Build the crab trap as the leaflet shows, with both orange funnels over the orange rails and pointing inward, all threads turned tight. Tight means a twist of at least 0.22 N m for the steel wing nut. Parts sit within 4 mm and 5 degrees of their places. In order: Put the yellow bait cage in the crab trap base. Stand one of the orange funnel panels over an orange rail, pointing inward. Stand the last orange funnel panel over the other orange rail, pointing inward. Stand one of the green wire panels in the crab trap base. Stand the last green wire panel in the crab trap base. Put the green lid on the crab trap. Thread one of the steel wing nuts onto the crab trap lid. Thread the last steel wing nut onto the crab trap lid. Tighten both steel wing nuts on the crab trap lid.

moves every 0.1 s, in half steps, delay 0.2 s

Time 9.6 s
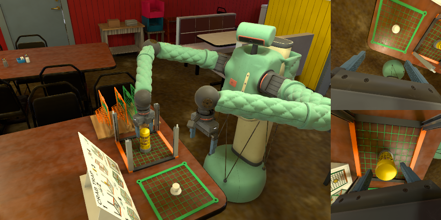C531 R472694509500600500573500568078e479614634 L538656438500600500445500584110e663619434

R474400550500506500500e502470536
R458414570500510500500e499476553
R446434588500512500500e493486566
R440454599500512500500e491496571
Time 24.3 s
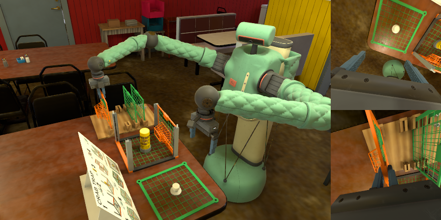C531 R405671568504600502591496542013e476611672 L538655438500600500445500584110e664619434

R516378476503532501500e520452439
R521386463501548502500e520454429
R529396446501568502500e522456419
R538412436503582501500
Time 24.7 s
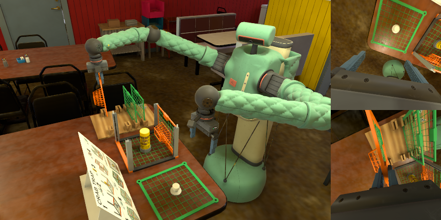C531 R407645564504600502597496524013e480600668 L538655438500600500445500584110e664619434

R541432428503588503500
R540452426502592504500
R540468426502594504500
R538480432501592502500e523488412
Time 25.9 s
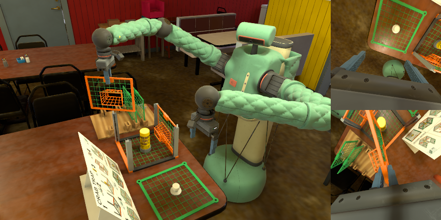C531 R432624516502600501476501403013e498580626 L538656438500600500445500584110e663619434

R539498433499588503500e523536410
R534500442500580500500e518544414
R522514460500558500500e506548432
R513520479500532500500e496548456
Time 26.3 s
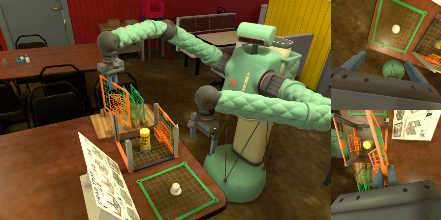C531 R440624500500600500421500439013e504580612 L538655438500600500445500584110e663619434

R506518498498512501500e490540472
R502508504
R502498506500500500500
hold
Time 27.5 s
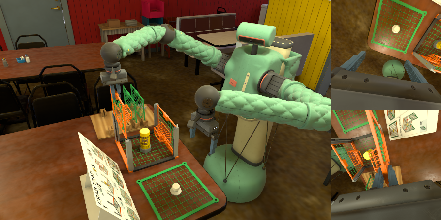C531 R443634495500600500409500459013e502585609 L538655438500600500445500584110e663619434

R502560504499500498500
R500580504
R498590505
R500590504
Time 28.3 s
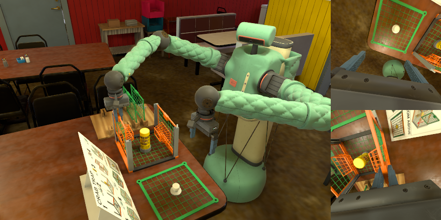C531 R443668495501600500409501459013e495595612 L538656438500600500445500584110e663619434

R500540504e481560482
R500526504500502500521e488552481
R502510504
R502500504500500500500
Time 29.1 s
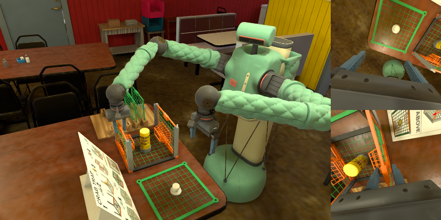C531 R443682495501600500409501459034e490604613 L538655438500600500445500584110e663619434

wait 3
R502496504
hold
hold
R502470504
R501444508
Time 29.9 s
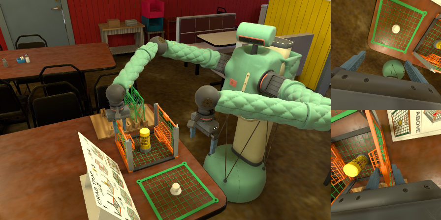C531 R443682495501600500409501459034e491604612 L538655438500600500445500584110e663619434

R502424525
R501422548
R499438583
R498466614
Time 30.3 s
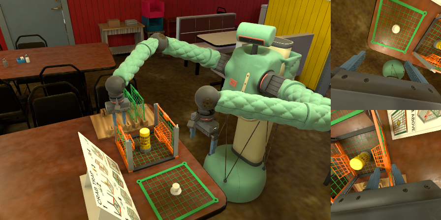C531 R443670499500600500409501459034e491599615 L538656438500600500445500584110e663619434

R497484630
R499494631e481484604
R500498628500498500500e485490602
R500498628e487496603
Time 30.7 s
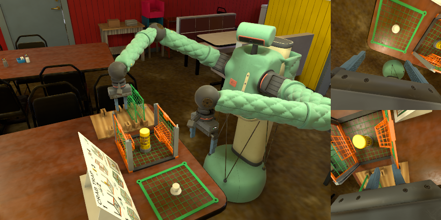C531 R443664523500600500409500459034e488590638 L538655438500600500445500584110e663619434

R498498629e491502602
R497498632e495506605
R499498631e498510603
R500498628e500520602
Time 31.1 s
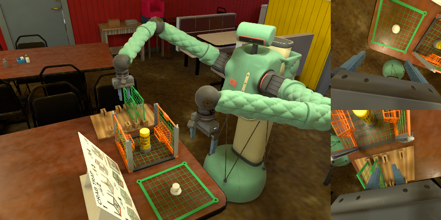C531 R443664550500600500409500458034e487586665 L538656438500600500445500584110e664619434

R499500624e493546605
R498502614e488566601
R500514581e484566565
R501524548e487548530
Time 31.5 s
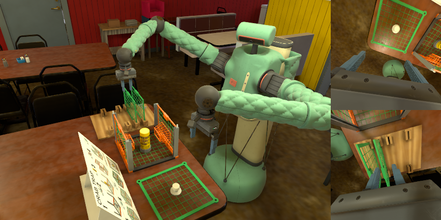C531 R442664577500600500409500458034e487590693 L538655438500600500445500584110e663619434

R501522517
R502512504
R502502499500498500500
R503496501
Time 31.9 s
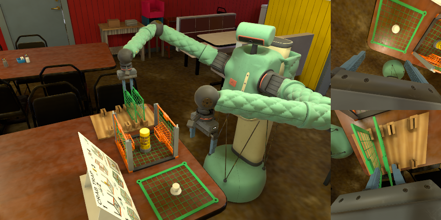C531 R442669586500600500409500458034e486599705 L538655438500600500445500584110e663619434

R503496503500500500500
hold
R501500502
R500516500501500497500
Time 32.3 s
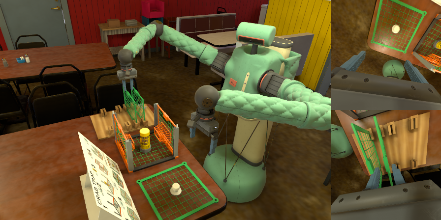C531 R442669586500600500409500458034e486599705 L538655438500600500445500584110e663619434

R499534498
R500544500501500497500
R503544501
R503536501
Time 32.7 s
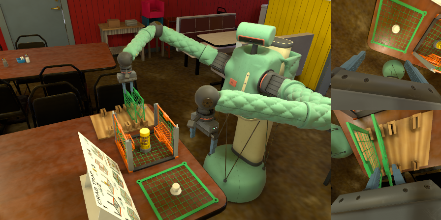C531 R442674586502600501409502458034e485601704 L538655438500600500445500584110e663619434

R503528503500500500466
R502514504
hold
hold
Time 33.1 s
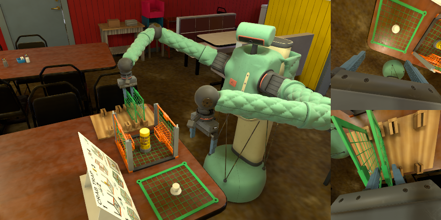C531 R442682586502600501410503458026e484604704 L538655438500600500445500584110e663619434

R503494501
R503478501e497492484
R500456500e502482484
R500424500
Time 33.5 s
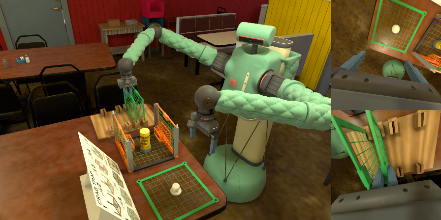C531 R442682586502600501409503458013e484605704 L538655438500600500445500584110e663619434

R502400499
R505380491500496500500
R511378480500492500500e508458464
R516380465500484500500e509454449
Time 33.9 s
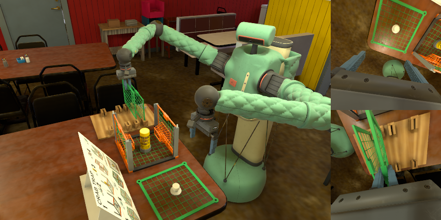C531 R442664586502600501410503457013e486599704 L538655438500600500445500584110e663619434

R524390449498478501500e504460438
R531404430498472501500e499466422
R536416417498464501500e498468408
R542436406500458500500e495476398
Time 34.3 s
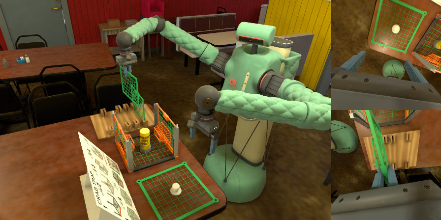C531 R446640576502600501416502445013e489589697 L538655438500600500445500584110e663619434

R546450398498456501500e495484391
R548464393498454501500e497490386
R546476393498454501500
R547484391498454501500
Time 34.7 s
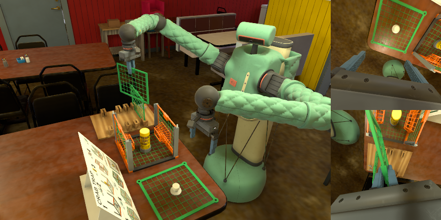C531 R455627554502600501438502421013e489582678 L538656438500600500445500584110e663619434

R547492391498454501500
R550494387498452501500
R550496392498452501500e512514380
R549498390498452501500e517518376
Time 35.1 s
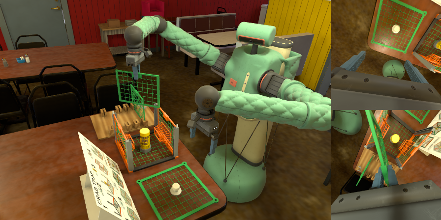C531 R465624529501600501470502405013e490581656 L538656438500600500445500584110e663619434

R547498391498452501500e522522373
R549498390498452501500
R549496390498452501500
R546498398498456501500
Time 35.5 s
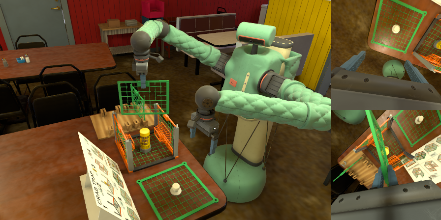C531 R476624503501600501507501400013e494583632 L538656438500600500445500584110e663619434

R541502408498460501500
R527510441498472501500
R514518472498486501500
R503516497498496501500
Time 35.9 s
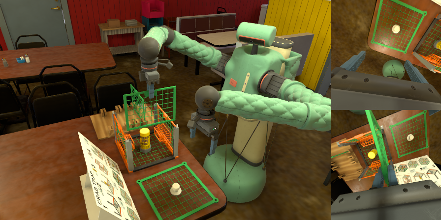C531 R485625481501600501538501408013e501587609 L538656437500600500445500584110e663619434

R502508504
hold
hold
R501496502
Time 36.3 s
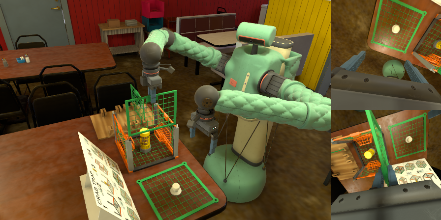C531 R486629479500600500542500409013e502589605 L538655438500600500445500584110e663618434

hold
hold
hold
R501496506
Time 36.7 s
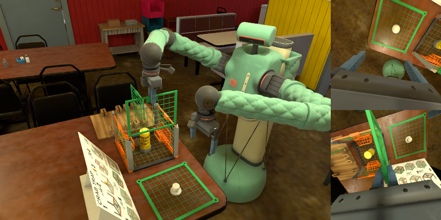C531 R486629479500600500542500409013e502590605 L538656437500600500445500584110e663619434

R501496506
hold
hold
R500512504
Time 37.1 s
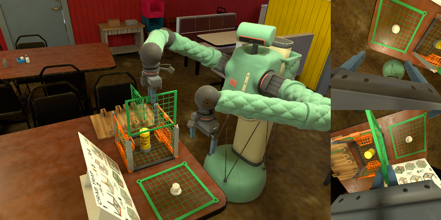C531 R486629479500600500542500409013e502590605 L538655438500600500445500584110e663619434

R501526506
R501530506
R502526504
R503532503
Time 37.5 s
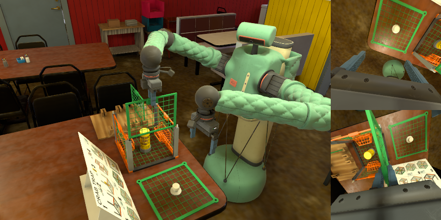C531 R486633480500600500542500409013e501591606 L538656438500600500445500584110e663619434

R502540504
R502560504
R502580504e487544484
R499590503e488548481
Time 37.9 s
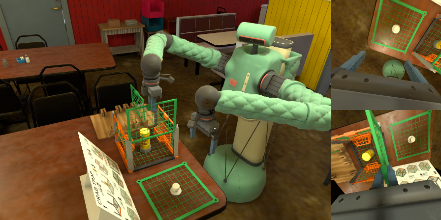C531 R486642480500600500542500409013e498594607 L538655438500600500445500584110e663619434

R499590503e486552482
R502594504e485556480
R502590504
R502580504
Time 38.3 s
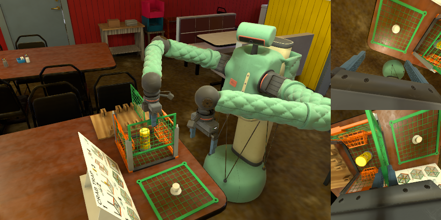C531 R486663480500600500542500409013e494602607 L538655438500600500445500584110e663619434

R502562504
R502542504
R502526504500500500521
R502510504
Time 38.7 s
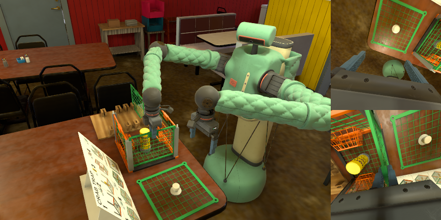C531 R486680480500600500542500409013e491610607 L538656438500600500445500584110e663618434

hold
hold
hold
hold
hold
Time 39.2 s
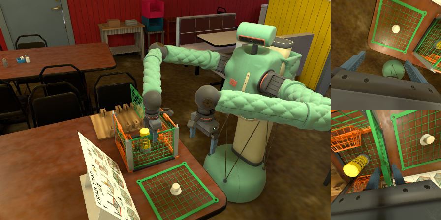C531 R486682480500600500542500409034e491612606 L538655438500600500445500584110e663618434

hold
R503496501
hold
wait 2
R501472502
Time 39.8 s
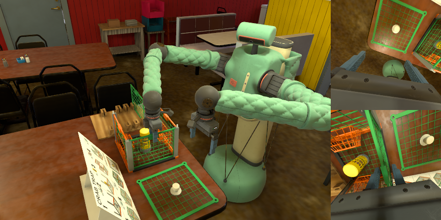C531 R486682479500600500542500409034e491612606 L538655438500600500445500584110e663618434

R500444504
R497422519500494500500
R492414538500486500500
R481436573500472500500
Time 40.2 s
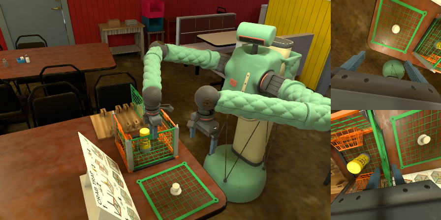C531 R486675480500600501542500409034e491609607 L538656438500600500445500584110e663618434

R471468601500460500500e466498580
R464488620500454500500e461506597
R465494626500452500500e461514602
R465498628500450500500e464520604
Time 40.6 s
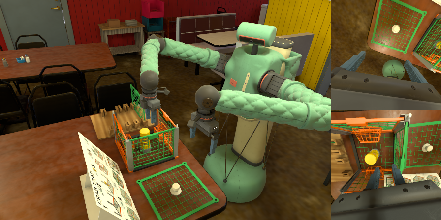C531 R481664497500600500562500422034e487603621 L538655438500600500445500584110e663618434

R467498623500450500500e470522602
R467496623502452499500e475526600
R466498625502452499500e480528602
R465498626502450499500e486530604
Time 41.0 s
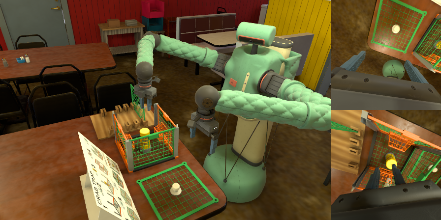C531 R474664524499600500587501451034e479605648 L538655438500600500445500584110e663619434

R465498626500450500500e490530604
R467498623499452498500e496530602
R466498625502450499500e500532602
R465498626502450499500e506532602
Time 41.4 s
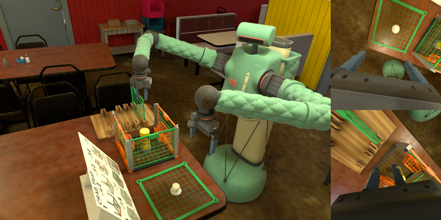C531 R466664551499600500599501486034e477609674 L538655438500600500445500584110e663619434

R466498623500452500500
R468498618500454500500
R472502608502456499500
R479514578502468499500
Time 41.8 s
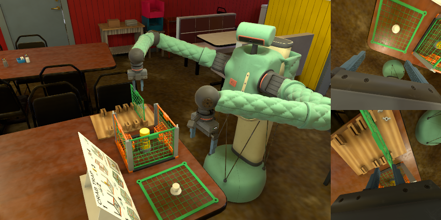C531 R458664578499600500597501523034e479615700 L538655438500600500445500584110e663619434

R488522544500484500500e505518526
R496520517500492500500
R502512504
R503504501
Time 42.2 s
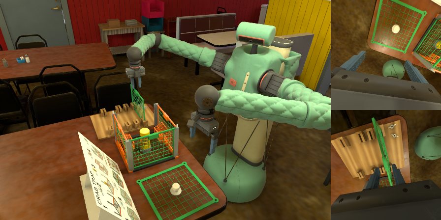C531 R454668592500600500591500542034e482621715 L538655438500600500445500584110e663619434

hold
hold
hold
hold
hold
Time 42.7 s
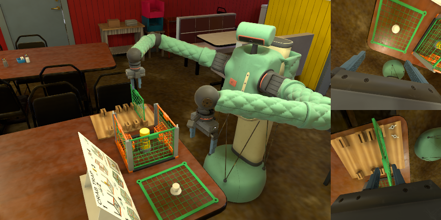C531 R454669592500600500590500543034e482622716 L538655438500600500445500584110e663619434

R502498499
R501498497
hold
hold
hold
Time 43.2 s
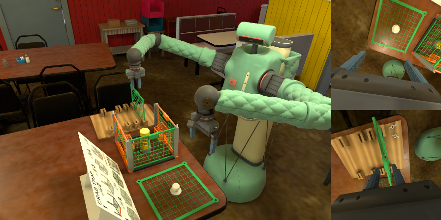C531 R454669592500600500590500543034e482622716 L538655438500600500445500584110e663619434

R501516502501500497500 L480500500500500500460
R500534500502500495500 L455508497500498500460
R500544500 L431530497500498500460
R500544500 L421554494500498500466
R503536501 L433578496e423526507
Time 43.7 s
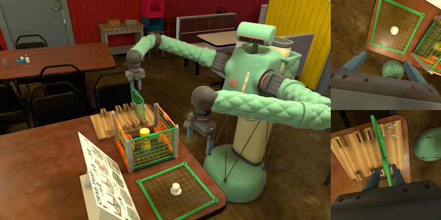C531 R454673592502600501590498543034e482624715 L533656437500600500445500583094e658619435

R505526502500500500466 L447596499e437534505
R505510502 L464604498e451544501
L477612497e461552499
Re496496486 L484612498499498503500e469550498
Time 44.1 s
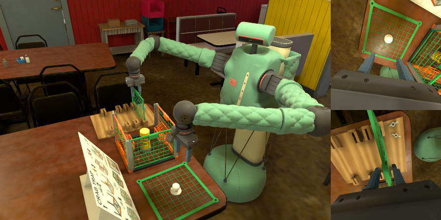C531 R454682592503600501590497543034e481627715 L518673436501600501444500583060e645623436

L491608499
L496590502
L500572500
L500544500
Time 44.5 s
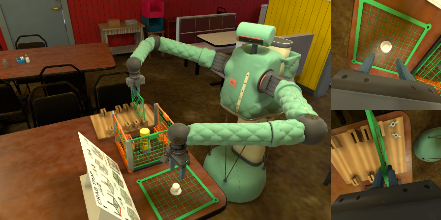C531 R454682592502600501590497543013e481626715 L513698436500600500443500582060e640633435

R503492501 L503522501
R501476502 L503508501
R500454500
R502422499
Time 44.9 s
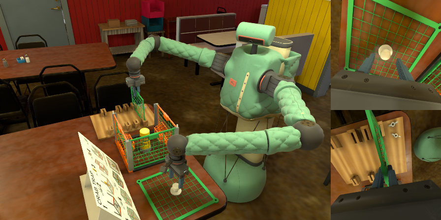C531 R454682592503600501590497543013e481626715 L513710436500600500443500582060e639638435

R502396499e500466480
R502378495500496500500e501454471
R503370488500490500500e499452461
R504372474501480502500e496452450
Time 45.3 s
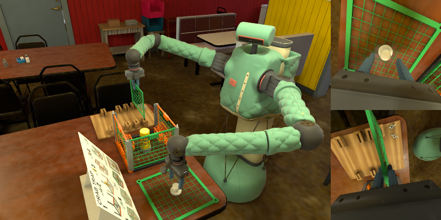C531 R454667592503600501590497543013e482621714 L513710436500600500443500582060e639639435

R506376463498468501500e493456438
R508386442498452501500e491454417
R508406423498436501500e487460399
R512430401499418503500e484474385
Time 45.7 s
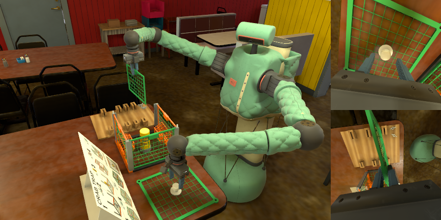C531 R454639586502600501583498556013e482610707 L513710436500600500443500582060e639638435

R513464392499410503500e482490382
R511484389496406502500e483500379
R512494391496406502500e487508382
R513498397498408501500e495502387
